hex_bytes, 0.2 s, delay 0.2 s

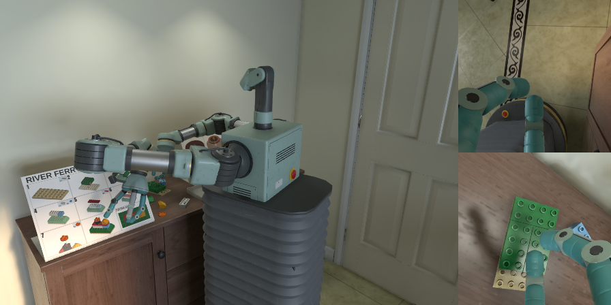R -364 643 1569, -37 85 38, 70 -1 71, 58, tips 0 -84 146, 12 7 147, -12 7 147. L -337 581 1038, -16 84 -52, -96 0 28, 56, tips 0 84 146, 12 -7 147, -9 -5 147. Base. Camera 728, 0 32 95, 100 -1 0

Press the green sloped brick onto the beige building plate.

6AB7777BB75F8018EC9638008008008008008008008008008008008008008008009AC800800800800800800800800800800800800
